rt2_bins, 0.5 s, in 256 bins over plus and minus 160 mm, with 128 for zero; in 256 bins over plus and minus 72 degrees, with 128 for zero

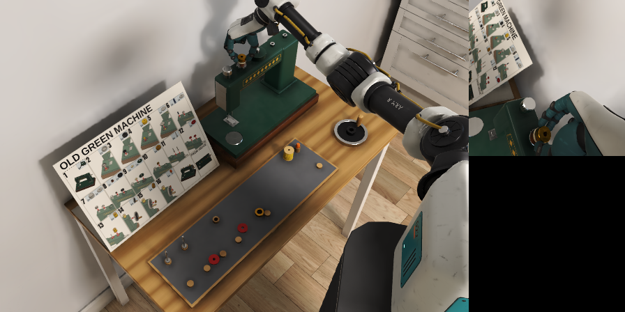R 499 -652 292, 0 0 -100, 99 13 0, 21, tips 15 26 124, 24 62 126, 7 64 126, -10 40 66, -22 39 60. Base. Camera 261 391 1222, 15 -59 -80, -97 -24 0

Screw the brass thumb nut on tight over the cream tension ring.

0 128 129 128 127 128 68 249 130 145 123 127 123 126 127 118 125 128 128 126 129 128 126 128 128 128
